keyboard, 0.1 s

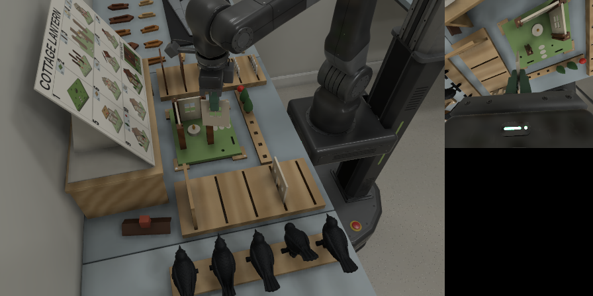R -27 563 598, 1 100 -1, 10 0 99, 4. Base. Camera 763, -1 77 63, 100 2 0

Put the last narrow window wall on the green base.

> a15 f1 w7 q5 x4
